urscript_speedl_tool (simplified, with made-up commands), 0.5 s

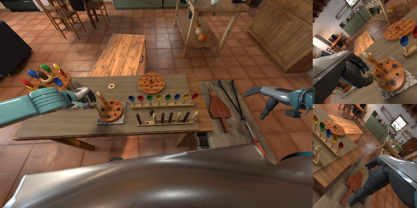R 432 416 249, 0 100 0, -13 0 99, 96, tips 15 -12 123, 21 106 124, 4 106 125. L -326 473 294, 0 100 2, 13 2 -99, 23, tips 15 -28 124, 22 -65 126, 4 -66 125. Base. Camera 682, 0 85 52, 100 0 0

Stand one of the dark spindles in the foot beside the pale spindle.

right: speedl(in_tool([0.000, 0.000, 0.000, 0.00, 0.00, 0.00]), a=5)
right: rq_move(0)
right: set_thumb([0.000, 0.000, 0.000])
right: set_index([0.000, 0.000, 0.000])
right: set_middle([0.000, 0.000, 0.000])
left: speedl(in_tool([0.123, 0.080, -0.028, -0.01, 0.00, 0.00]), a=5)
left: rq_move(181)
left: set_thumb([0.000, 0.000, 0.000])
left: set_index([0.000, 0.000, 0.000])
left: set_middle([0.000, 0.000, 0.000])
set_base([0.000, 0.000, 0.000])
